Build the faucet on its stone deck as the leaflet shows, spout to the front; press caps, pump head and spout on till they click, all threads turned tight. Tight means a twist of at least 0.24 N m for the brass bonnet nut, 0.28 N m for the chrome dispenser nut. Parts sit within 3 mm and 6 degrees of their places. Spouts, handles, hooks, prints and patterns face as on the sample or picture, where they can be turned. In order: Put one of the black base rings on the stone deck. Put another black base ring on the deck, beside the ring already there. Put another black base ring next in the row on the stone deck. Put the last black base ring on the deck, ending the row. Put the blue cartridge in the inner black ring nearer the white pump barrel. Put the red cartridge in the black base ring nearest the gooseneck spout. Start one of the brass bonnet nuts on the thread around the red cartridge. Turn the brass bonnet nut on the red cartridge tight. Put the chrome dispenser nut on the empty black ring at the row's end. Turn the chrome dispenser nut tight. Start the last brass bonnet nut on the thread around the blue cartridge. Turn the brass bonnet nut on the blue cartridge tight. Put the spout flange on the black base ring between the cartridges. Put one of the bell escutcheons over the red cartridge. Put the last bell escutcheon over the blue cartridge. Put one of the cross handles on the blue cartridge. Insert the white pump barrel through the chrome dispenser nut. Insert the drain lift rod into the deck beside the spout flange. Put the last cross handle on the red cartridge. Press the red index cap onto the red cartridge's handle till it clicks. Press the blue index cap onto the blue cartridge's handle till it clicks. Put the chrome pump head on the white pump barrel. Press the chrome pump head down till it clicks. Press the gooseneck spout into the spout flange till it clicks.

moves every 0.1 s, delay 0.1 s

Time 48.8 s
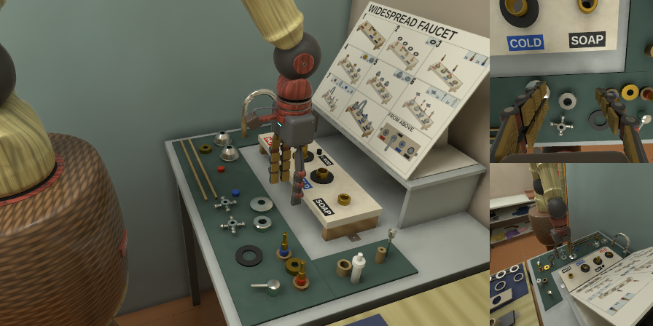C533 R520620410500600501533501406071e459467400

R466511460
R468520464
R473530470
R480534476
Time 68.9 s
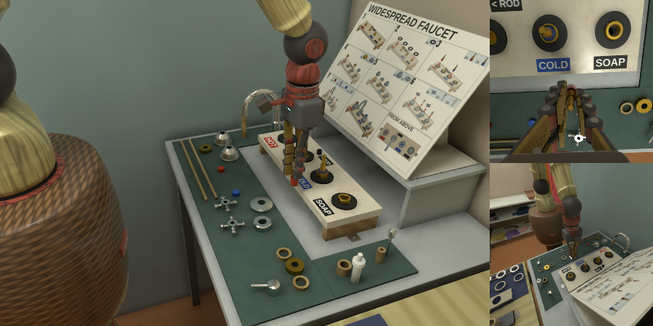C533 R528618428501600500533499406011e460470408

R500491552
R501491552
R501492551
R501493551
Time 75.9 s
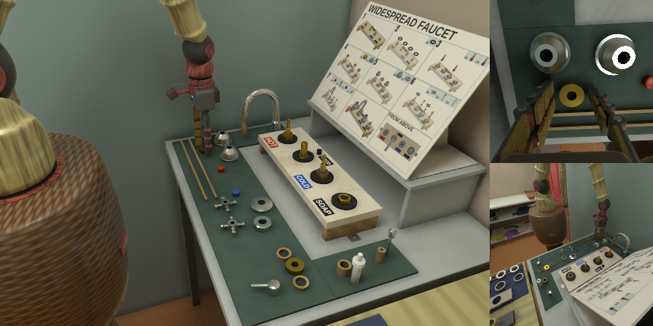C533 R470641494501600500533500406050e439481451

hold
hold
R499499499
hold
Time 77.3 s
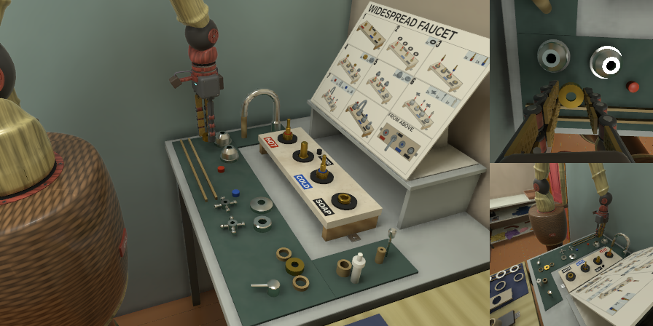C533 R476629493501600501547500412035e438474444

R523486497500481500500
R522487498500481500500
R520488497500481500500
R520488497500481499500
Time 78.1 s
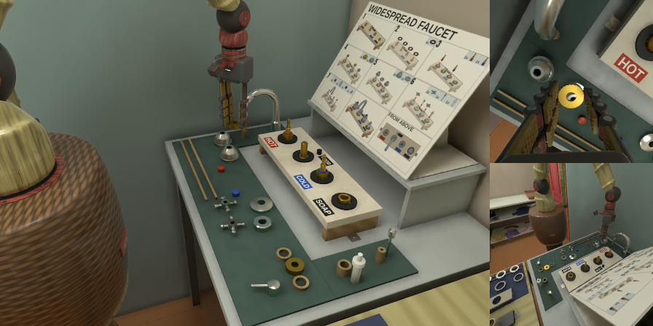C533 R495619491500600500588500452035e445472440

R518489497500481500500
R518489497500481499500
R518489497501481499500
R519488498501481500500
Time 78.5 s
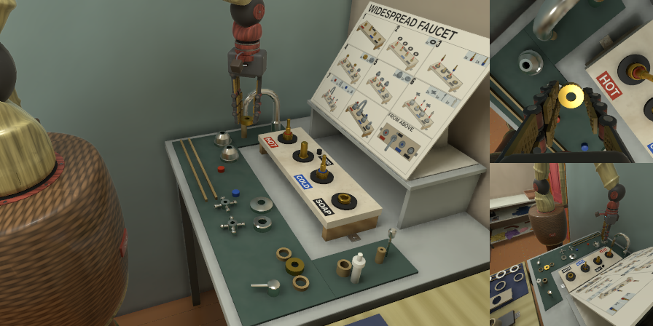C533 R502616490500600500597500476035e447472438

R519488497500482500500
R520489497500482500500
R520489497500481500500
R521488497500481499500
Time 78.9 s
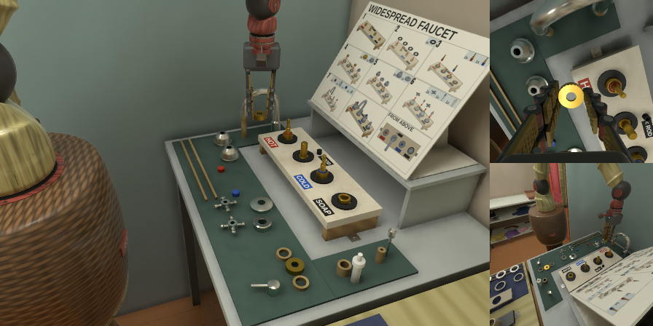C533 R512611489499600501600501508035e451473437

R522488496500481499500
R524490496500481500500
R528492496500482500500
R529496496500483499500
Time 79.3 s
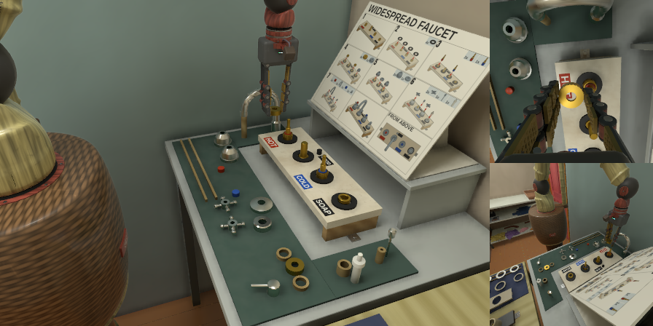C533 R523607488499600500594501535035e456476436

R521504497500489499500
R511508498501495500500
R503505499
hold
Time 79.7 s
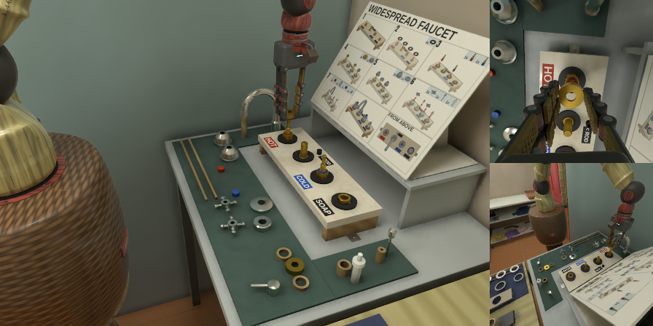C533 R530611487499600501589501545035e461479436

R499497498500500499500
hold
R499499499
R499502500500500499500
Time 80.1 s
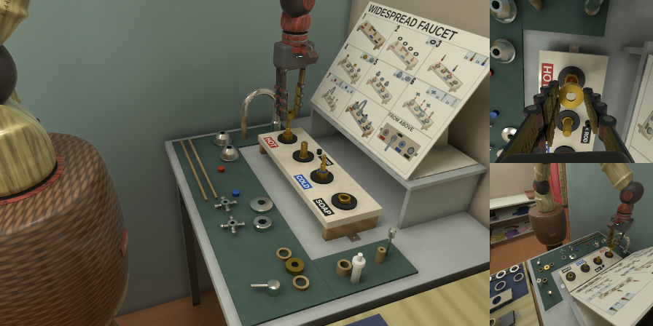C533 R530610487500600500589500545035e460479436

R498504500
R498506499500500499500
R499507499
R499510499
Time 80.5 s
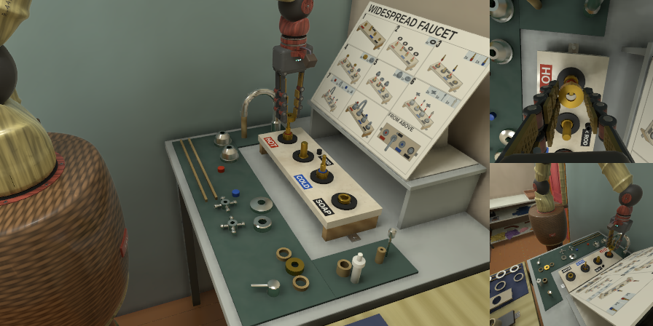C533 R529614487501600500589499545035e461481437

R499512499
R499513498
R499512498
R499510499
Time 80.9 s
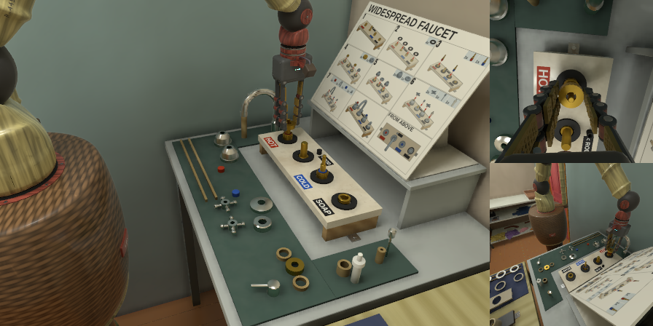C533 R530620487501600500589499545035e463484438

R499509499
R499507499
R499504499
R499500499
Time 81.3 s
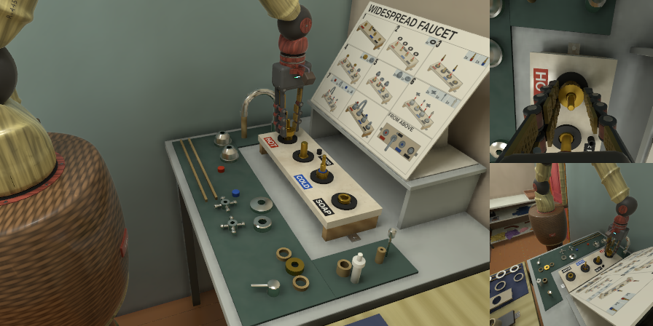C533 R530624487501600500589499545035e464486439

hold
hold
R499498499500513500500
R499498499500527500500
R499498499500538500500
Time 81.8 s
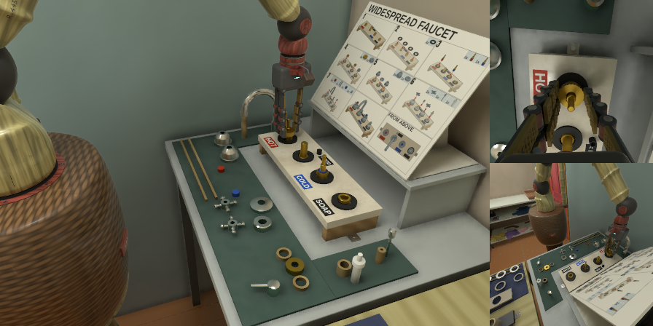C533 R529624487501600500594499533034e464486439

R499498499500546500500
R499498499500550500500
R499498499500551500500
R499498499500551500500
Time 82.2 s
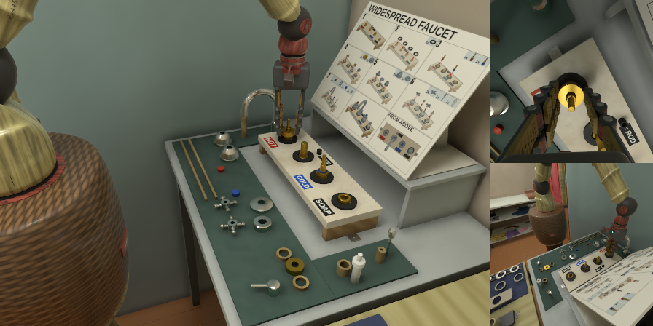C533 R530624487501600500594499466034e464487439

R499498499500551500500
R499498499500551500500
R499498499500551500500
R499498499500552499500
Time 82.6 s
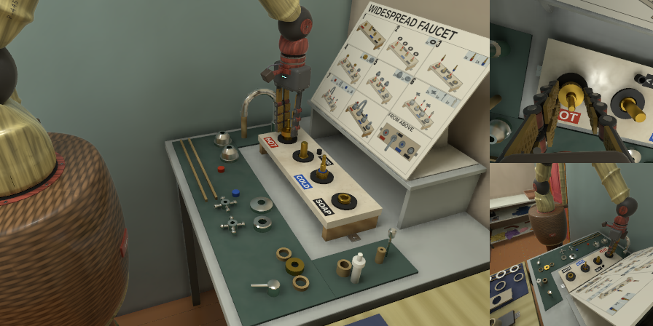C533 R530624487500600500553500415034e464487439

R499498499500552499500
R499498499500551500500
R499498499500551500500
R499498499499551500500
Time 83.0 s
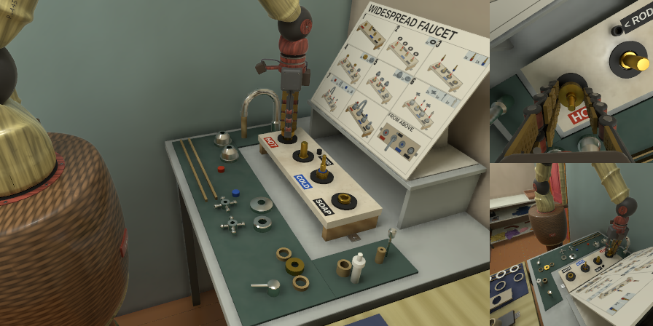C533 R529624487500600500469500405034e464487439

R499498499499551500500
R499498499500551500500
R499498499500551500500
R499498499499551500500
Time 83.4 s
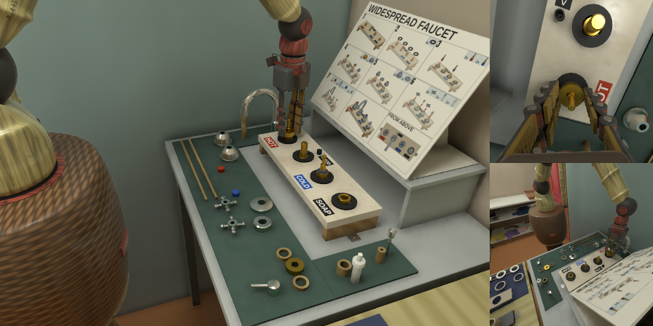C533 R529624487500600500417500444034e464487439

R499498499500551500500
R499498499500551500500
R499499499500550500510
R499499499500543499509
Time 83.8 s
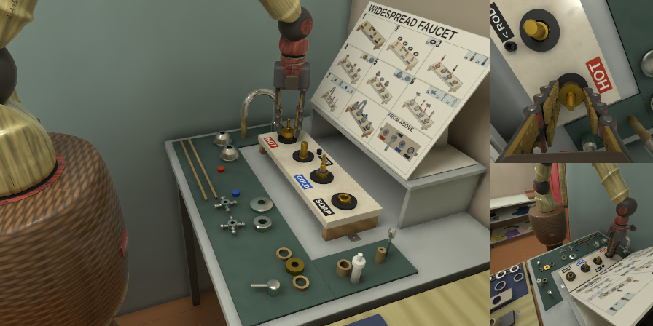C533 R529624487500600500404500527034e464487439

R499499499500533500500
R499499499500519500500
hold
R499498499
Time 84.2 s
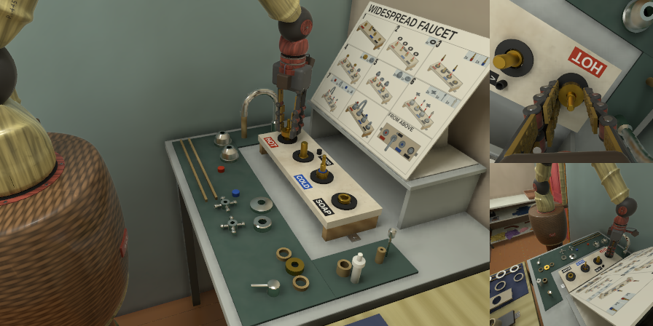C533 R529625487500600500422500563039e464487439

hold
hold
hold
hold
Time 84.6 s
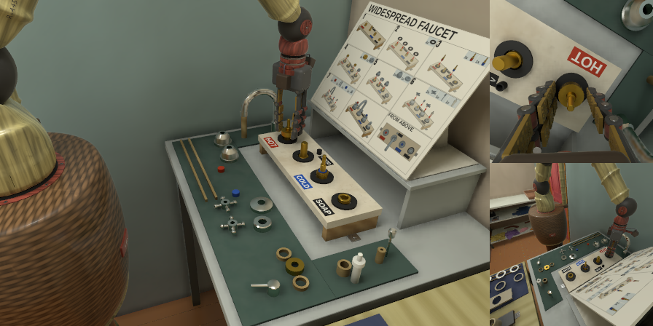C533 R529624487500600500422500563045e464487439

hold
hold
R499498499500487500500
R499498499500472500500
